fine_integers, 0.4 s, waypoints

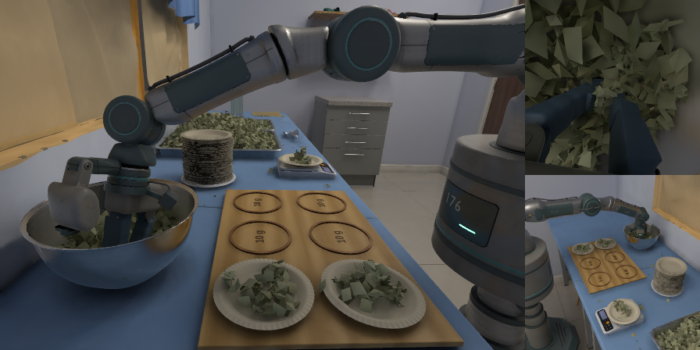R 827 114 22, 12 30 -95, 39 86 33, 12. Base. Camera 617 531 342, -6 -94 -33, -100 5 3
82688,11415,2173,6446,29728,5003,1182,0,0,0

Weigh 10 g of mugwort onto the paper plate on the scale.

82679,11467,7062,6424,29111,6614,1166,13,-20,0
